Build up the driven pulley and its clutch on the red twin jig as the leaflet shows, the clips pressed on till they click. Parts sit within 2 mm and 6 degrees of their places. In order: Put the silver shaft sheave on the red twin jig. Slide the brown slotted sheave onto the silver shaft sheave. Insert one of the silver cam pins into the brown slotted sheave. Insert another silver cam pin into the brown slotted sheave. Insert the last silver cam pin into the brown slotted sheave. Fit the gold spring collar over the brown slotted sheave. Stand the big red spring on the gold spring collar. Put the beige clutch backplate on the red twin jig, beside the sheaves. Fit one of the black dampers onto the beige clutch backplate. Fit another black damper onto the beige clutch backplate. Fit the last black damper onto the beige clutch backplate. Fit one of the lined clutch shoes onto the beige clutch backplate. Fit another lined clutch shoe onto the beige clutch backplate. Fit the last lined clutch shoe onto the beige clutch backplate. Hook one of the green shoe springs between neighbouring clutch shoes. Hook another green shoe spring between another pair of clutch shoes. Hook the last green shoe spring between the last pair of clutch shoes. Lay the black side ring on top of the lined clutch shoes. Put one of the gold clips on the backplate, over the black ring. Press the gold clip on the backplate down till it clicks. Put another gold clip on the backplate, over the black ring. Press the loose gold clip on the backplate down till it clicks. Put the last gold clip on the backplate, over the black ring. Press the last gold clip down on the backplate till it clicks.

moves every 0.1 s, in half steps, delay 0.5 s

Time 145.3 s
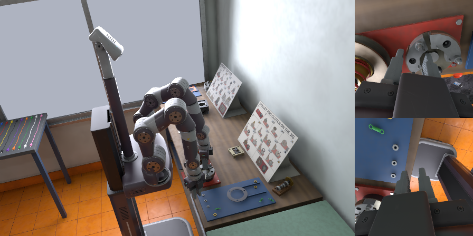C532 R493774506499600500418500443021e480649507 L508776571500600500487500401040e481655582

L548512603
L537512606502504499500
L521512610
L504512611502504499500
L486514610
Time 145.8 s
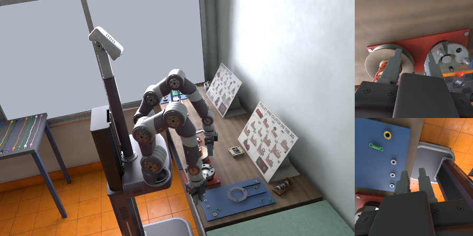C532 R494775501500600500418500443021e480649504 L520769590500600499484499401047e482652595

L466512607502504499500
L451512602
L436510594502504501500
L426510587
L422510580504504501500
